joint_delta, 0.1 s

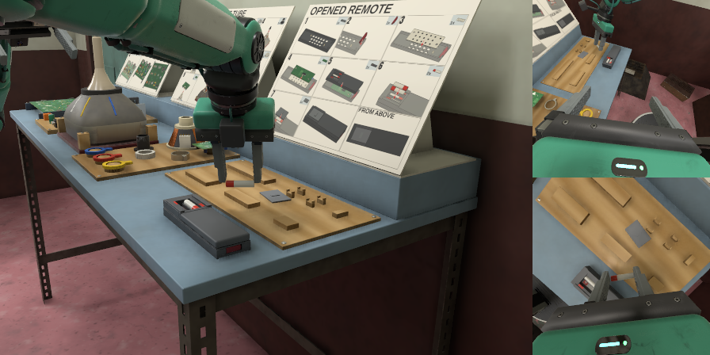R joints 90 46 -102 92 -86 58 -17, 669 -219 73, 18 29 -94, 87 -49 1, 44. L joints 33 35 -21 144 -106 84 1, 411 81 243, 29 -76 -58, -94 -33 -4, 110. Torso joints 554. Camera 397 -886 292, 41 86 -30, 90 -43 0

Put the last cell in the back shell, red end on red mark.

R528517459599386481823497 L499500500500499500500500
